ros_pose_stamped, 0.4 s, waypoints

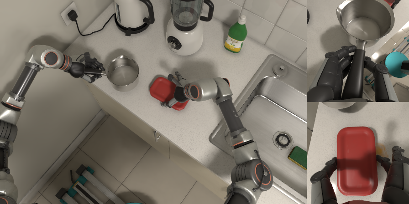R 667 -85 33, 20 54 -82, 95 -29 4, 92, tips 0 -59 145, 23 87 141, 0 51 147, -23 82 143. L 667 229 88, 22 -58 -79, -94 -34 -2, 0, tips 0 8 144, 23 -12 147, 0 -6 146, -23 -2 144. Base. Camera 189 -191 1164, 35 14 -93, 23 -97 -6
right_pose: {position: {x: 0.6669, y: -0.0850, z: 0.0331}, orientation: {x: -0.764, y: -0.571, z: -0.254, w: 0.163}}
right_gripper: {position: 0.0922}
right_thumb: {thumb_x: 0.0000, thumb_y: -0.0589, thumb_z: 0.1454}
right_index: {index_x: 0.0230, index_y: 0.0873, index_z: 0.1408}
right_middle: {middle_x: 0.0000, middle_y: 0.0509, middle_z: 0.1465}
right_ring: {ring_x: -0.0230, ring_y: 0.0818, ring_z: 0.1432}
left_pose: {position: {x: 0.6672, y: 0.2295, z: 0.0884}, orientation: {x: 0.772, y: -0.545, z: 0.272, w: 0.181}}
left_gripper: {position: 0.0000}
left_thumb: {thumb_x: 0.0000, thumb_y: 0.0078, thumb_z: 0.1442}
left_index: {index_x: 0.0230, index_y: -0.0122, index_z: 0.1467}
left_middle: {middle_x: 0.0000, middle_y: -0.0064, middle_z: 0.1461}
left_ring: {ring_x: -0.0230, ring_y: -0.0024, ring_z: 0.1443}
base: {forward: 0.0000, left: 0.0000, turn_left: 0.000}

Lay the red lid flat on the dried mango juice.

right_pose: {position: {x: 0.6602, y: -0.0816, z: 0.0362}, orientation: {x: -0.763, y: -0.571, z: -0.253, w: 0.164}}
right_gripper: {position: 0.0774}
right_thumb: {thumb_x: 0.0000, thumb_y: -0.0467, thumb_z: 0.1464}
right_index: {index_x: 0.0230, index_y: 0.0846, index_z: 0.1427}
right_middle: {middle_x: 0.0000, middle_y: 0.0318, middle_z: 0.1456}
right_ring: {ring_x: -0.0230, ring_y: 0.0778, ring_z: 0.1445}
left_pose: {position: {x: 0.6668, y: 0.2295, z: 0.0898}, orientation: {x: 0.771, y: -0.544, z: 0.275, w: 0.183}}
left_thumb: {thumb_x: 0.0000, thumb_y: -0.0001, thumb_z: 0.1407}
left_index: {index_x: 0.0230, index_y: -0.0013, index_z: 0.1418}
left_middle: {middle_x: 0.0000, middle_y: -0.0022, middle_z: 0.1444}
left_ring: {ring_x: -0.0230, ring_y: -0.0025, ring_z: 0.1449}
base: {forward: 0.0000, left: 0.0001, turn_left: 0.000}
